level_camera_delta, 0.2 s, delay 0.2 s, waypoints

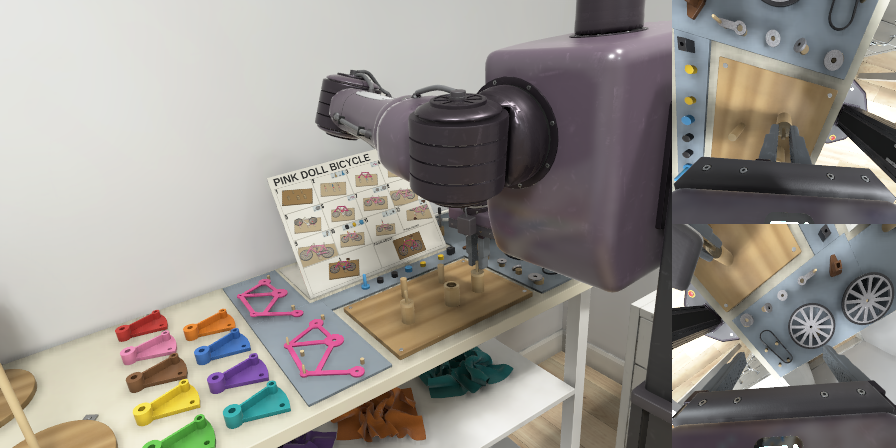R 401 432 1028, 0 100 -1, 3 1 100, 110. L 237 496 932, 0 100 0, 63 0 -78, 15. Base. Camera 1376, -5 37 93, 99 13 0

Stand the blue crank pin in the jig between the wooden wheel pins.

R500500500 L463466511500500500509
